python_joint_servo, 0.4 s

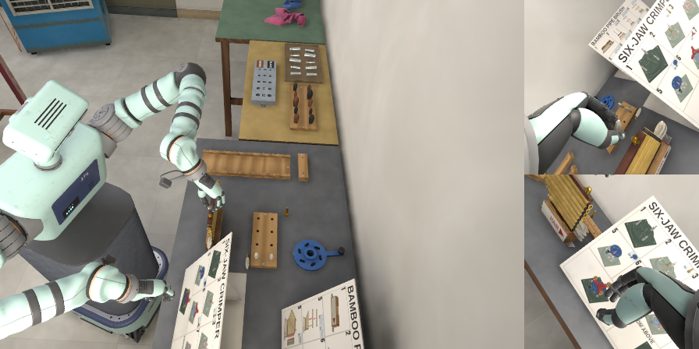R joints 140 79 -124 127 90 -41 60, 502 -162 123, 0 0 -100, 85 53 0, 21, tips 12 22 104, 17 56 105, 4 56 105. L joints 130 64 -88 112 112 -89 107, 537 92 225, -4 -7 -100, -100 -2 4, 6, tips 14 -28 104, 18 -47 105, 4 -47 106. Torso joints 139. Base. Camera 837 -374 1063, -20 59 -78, 93 37 5
right.servo_j([2.448, 1.387, -2.159, 2.218, 1.565, -0.717, 1.053])
right.gripper.move(0.021)
right.move_thumb(0.012, 0.022, 0.104)
right.move_index(0.017, 0.056, 0.105)
right.move_middle(0.004, 0.056, 0.105)
left.servo_j([2.263, 1.122, -1.530, 1.951, 1.947, -1.559, 1.872])
left.gripper.move(0.006)
left.move_thumb(0.014, -0.028, 0.104)
left.move_index(0.018, -0.047, 0.105)
left.move_middle(0.004, -0.047, 0.106)
torso.move(0.139)
base.move(0.000, 0.000, 0.000)

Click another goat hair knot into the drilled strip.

right.servo_j([2.447, 1.385, -2.158, 2.217, 1.564, -0.716, 1.053])
right.move_thumb(0.013, 0.022, 0.105)
left.servo_j([2.436, 0.901, -1.706, 2.102, 2.053, -1.775, 2.255])
left.gripper.move(0.000)
left.move_thumb(0.014, -0.040, 0.100)
left.move_index(0.017, -0.039, 0.102)
left.move_middle(0.004, -0.042, 0.104)
